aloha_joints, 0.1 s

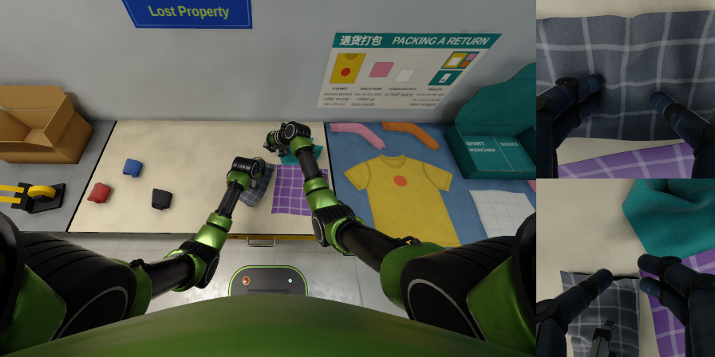R joints -13 23 71 35 -64 107, 663 -36 888, 23 -1 -97, -28 -96 -6, 23, tips 0 -20 145, 12 19 147, -12 20 147. L joints -19 7 82 8 -50 167, 548 49 817, 0 0 -100, 88 -48 0, 44, tips 0 31 145, 12 -30 147, -12 -30 147. Torso joints 708. Base. Head 0 62. Camera 98 0 1695, 47 0 -88, 0 -100 0
[-0.330, 0.125, 1.436, 0.139, -0.874, 2.921, 0.35, 0.000, 0.031, 0.145, 0.012, -0.030, 0.147, -0.012, -0.030, 0.147, -0.228, 0.394, 1.239, 0.610, -1.112, 1.875, 0.18, 0.000, -0.020, 0.145, 0.012, 0.019, 0.147, -0.012, 0.020, 0.147, 0.708, 0.000, 0.000, 0.000, 0.000, 1.084]

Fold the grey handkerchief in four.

[-0.329, 0.124, 1.431, 0.140, -0.867, 2.919, 0.36, 0.000, 0.032, 0.146, 0.012, -0.030, 0.148, -0.012, -0.031, 0.148, -0.169, 0.374, 1.304, 0.631, -1.242, 1.815, 0.18, 0.000, -0.020, 0.145, 0.012, 0.019, 0.147, -0.012, 0.020, 0.146, 0.708, 0.000, 0.000, 0.000, 0.003, 1.083]
